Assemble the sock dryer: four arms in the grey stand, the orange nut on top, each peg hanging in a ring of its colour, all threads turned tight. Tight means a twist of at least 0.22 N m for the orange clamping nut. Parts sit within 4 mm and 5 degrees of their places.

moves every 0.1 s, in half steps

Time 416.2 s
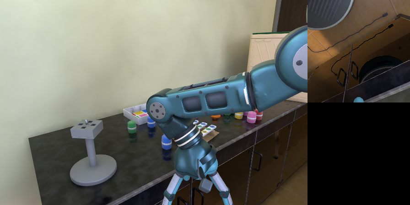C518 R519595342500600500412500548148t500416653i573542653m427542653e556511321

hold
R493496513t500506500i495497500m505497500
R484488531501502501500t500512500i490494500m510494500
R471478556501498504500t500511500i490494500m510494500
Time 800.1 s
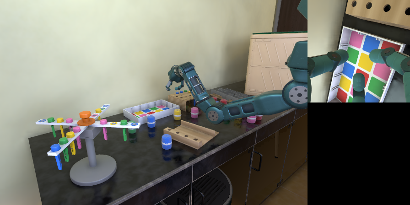C518 R527578548484578560520562424035t500475652i523513653m477513652e573591468

R579520596503516500500
R579522596501516501500
R581522595500516500500
R577520588500516500500
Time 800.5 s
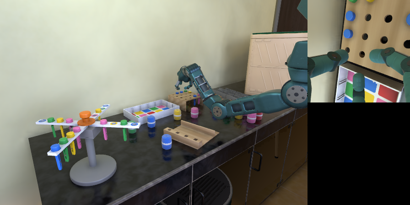C518 R545582568491578562511563423035t500475652i523513653m477513652e582590477

R571518579501514501500
R555514561503510500500
R540510545501508499500
R527506532500506500500
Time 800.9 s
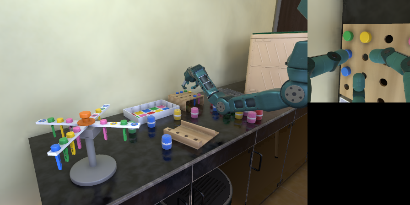C518 R558586582496578563505563422035t500475652i523513653m477513652e588587483

R519504524500504500500
R514506517500504500500
R510504513
hold
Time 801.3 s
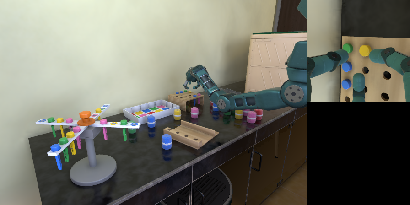C518 R561587586498578563502563422035t500475652i523513653m477513652e590585485

R503498503
hold
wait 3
R499500499
hold
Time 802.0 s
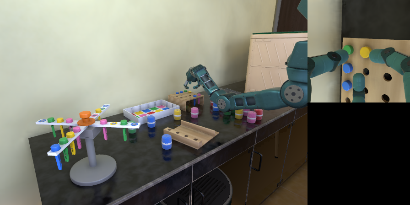C518 R561586586498578563502563422035t500475652i523513653m477513652e590585485

hold
R499500499
hold
R499500499
R499506507
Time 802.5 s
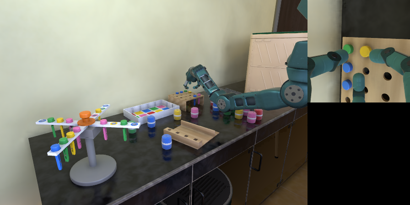C518 R561587586498578563502563422035t500475652i523513653m477513652e590585485

R499518518
R499526530
R501528534
R499526527
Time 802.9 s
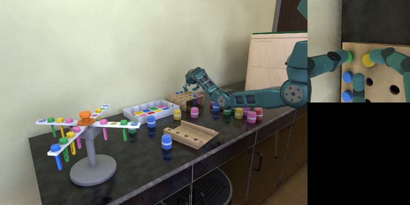C518 R561592592498578563502563422035t500475652i523513653m477513652e591582487

R500524514
R497524503
R499522499
R499514499
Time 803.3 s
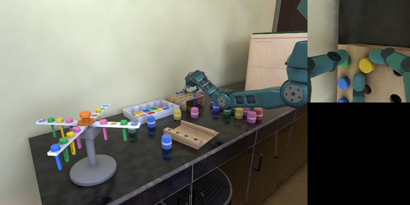C518 R561596593498578563502563422035t500475652i522513652m478513652e591582487

hold
R499506501500500500500
Rt500503500i498499500m502499500
Rt500508500i493496500m506496500
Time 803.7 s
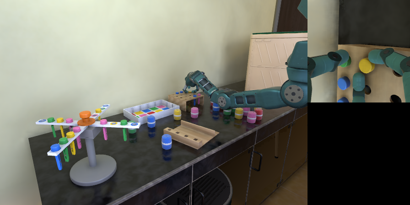C518 R561596593498577563502563423031t500476652i520512652m479512652e591582487

Rt500511500i491495500m509495500
Rt500502499i498499499m502499499
Rt500503498i495497497m505497497
Rt500506495i489494493m511494493
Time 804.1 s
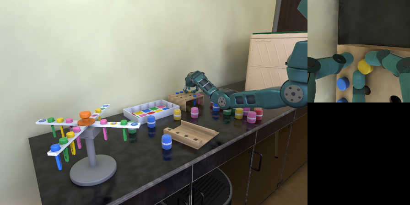C518 R561597593498578563502563422020t500483651i516510651m483510651e591582487

Rt500510495i486492492m514492492
hold
Rt500503499
Rm513493494
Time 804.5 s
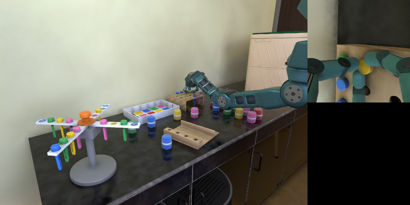C518 R561597593498578563502563422013t500492647i516509651m484509650e591582487

hold
hold
hold
hold
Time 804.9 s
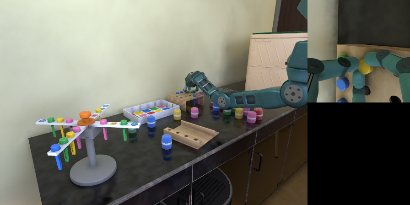C518 R561597593498578563502563422013t500492647i516509651m484509651e591582487

hold
hold
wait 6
R501500499
hold
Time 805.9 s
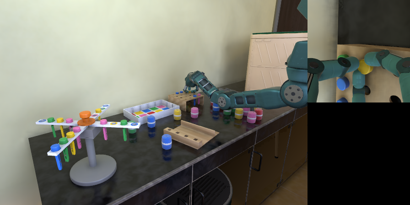C518 R561597593498578563502563422013t500492647i516509651m484509651e591582487

hold
hold
hold
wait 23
R499498501
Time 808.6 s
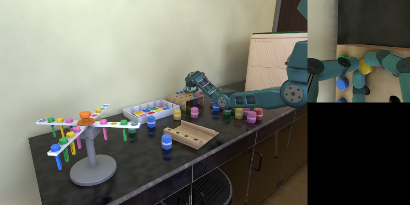C518 R561597593498578563502563422013t500492647i516509651m484509651e591582486

R500496500
R500492500
R500490500
R500490500
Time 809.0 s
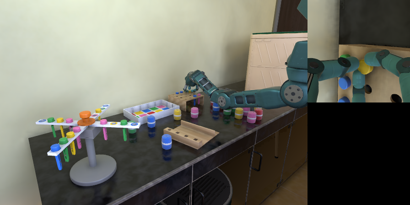C518 R561595593498578563502563422013t500492647i516509651m484509651e591582487

R500490500
R500490500
R500490500
R501488499
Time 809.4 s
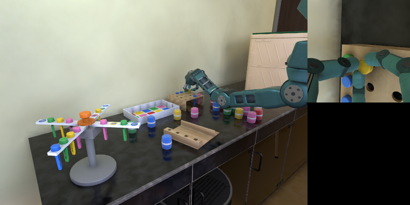C518 R561593593498578563502563422013t500492647i516509651m484509651e591581487

R501476499
R500464500
R500454500
R500452500
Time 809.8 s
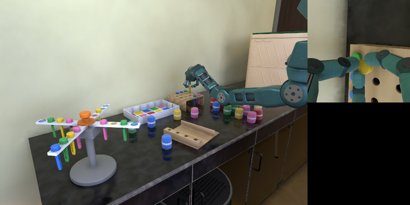C518 R561586593498578563502563422013t500492647i516509651m484509651e590577488

R499468499
hold
hold
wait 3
R503500503
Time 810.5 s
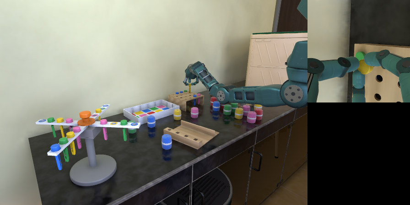C518 R561583593498578563502563422013t500492647i516509651m484509651e590575489

hold
hold
R501500499
R499500499
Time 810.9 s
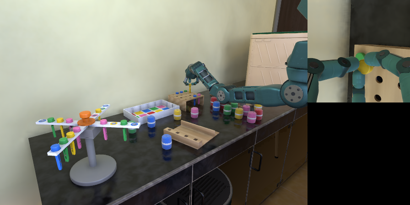C518 R561583593498578563502563422013t500492647i516509651m484509651e590575489

hold
hold
hold
R501478499
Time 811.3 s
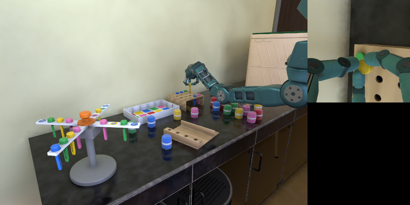C518 R561583593498578563502563422013t500492647i516509651m484509651e590575489

R499458496
R490442479500498500500
R474444455500494500500
R456452424500492500500
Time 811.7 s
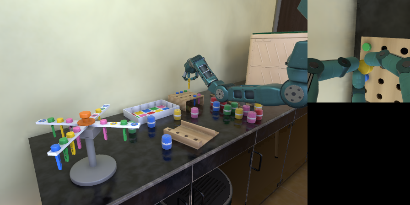C518 R557571587496577563504563423013t500492647i516509651m484509651e588572488

R443464403500490500500
R436474391500488500500
R434478387499488499500
R436480388499488499500
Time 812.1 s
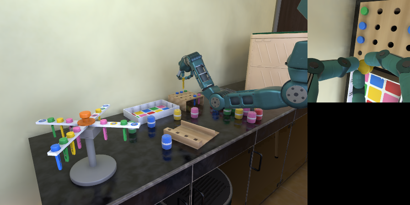C518 R543565564491577563511563423013t500492647i516509651m484509651e579580480

R436480388499486499500
R436482388500486500500
R436480385500486500500
R436480385499486499500
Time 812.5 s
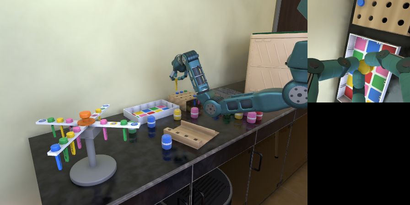C518 R529561541484577562519564425013t500492647i516509651m484509651e569584470

R437480387499486499500
R437480387497486500500
R439482385497484500500
R440480384500484500500
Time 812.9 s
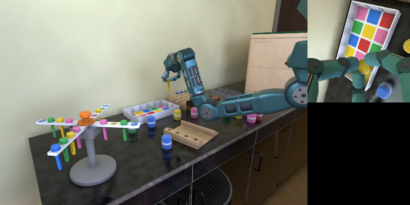C518 R515557517478577559527563427013t500492647i516509651m484509651e559583457

R441480385500484500500
R443480384500482500500
R446480384500482500500
R446480384500482500500
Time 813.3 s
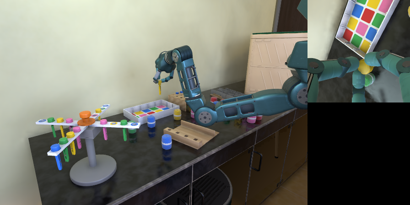C518 R503553493471577557536564432013t500492647i516509651m484509651e551581442

R446482384499482499500
R447482382499482499500
R450480382500482500500
R451482381500482500500
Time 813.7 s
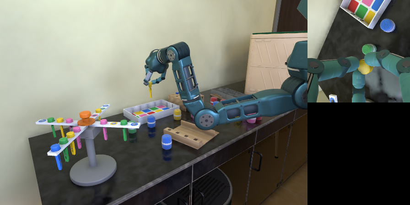C518 R491549468464577552545563437013t500492647i516509651m484509651e546577426

R454480381499482501500
R454480381499482501500
R454480381500482500500
R455482379500482500500
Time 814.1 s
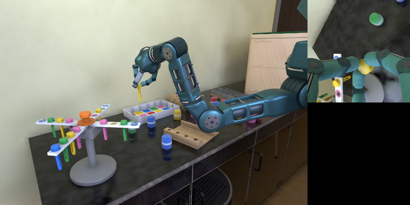C518 R480545442458577547553563443013t500492647i516509651m484509651e544571410

R458480379500482500500
R458482379500482500500
R458484379499482501500
R458488385499482501500
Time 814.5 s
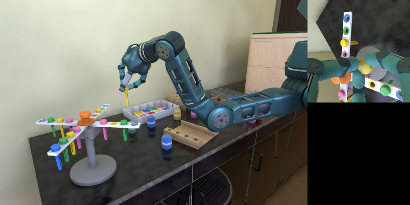C518 R470542417452578541559563450013t500492647i516509651m484509651e545563395

R464494396500484500500
R470500418500488500500
R478502440499490501500
R485500458
